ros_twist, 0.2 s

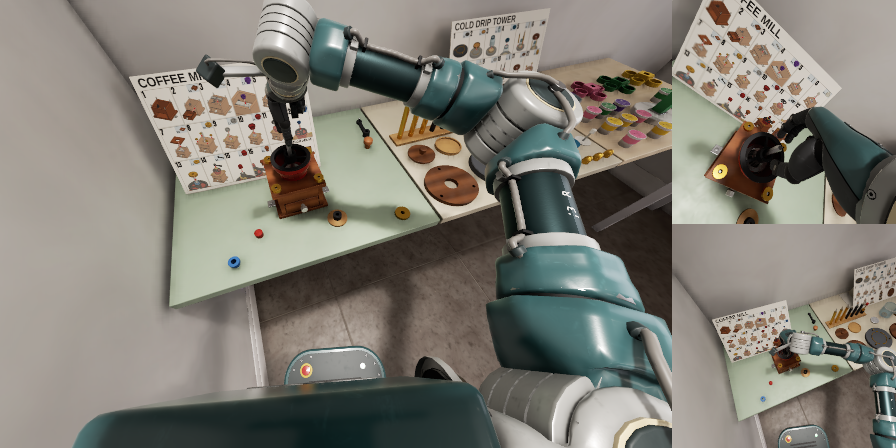R 565 74 218, 1 0 -100, 97 26 1, 35, tips 15 22 124, 24 72 125, 6 72 125, -10 41 61, -22 39 55. Base. Camera 124 -7 524, 54 -4 -84, -7 -100 0

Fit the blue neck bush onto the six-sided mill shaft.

twist: {linear: {x: -0.001, y: -0.004, z: 0.024}, angular: {x: 0.00, y: 0.00, z: 0.00}}
gripper: {position: 0.035}
thumb: {thumb_x: 0.000, thumb_y: 0.000, thumb_z: 0.000}
index: {index_x: 0.000, index_y: 0.000, index_z: 0.000}
middle: {middle_x: 0.000, middle_y: 0.000, middle_z: 0.000}
ring: {ring_x: 0.000, ring_y: 0.002, ring_z: 0.005}
little: {little_x: -0.004, little_y: 0.000, little_z: 0.005}
cmd_vel: {linear: {x: 0.000, y: 0.000}, angular: {z: 0.00}}
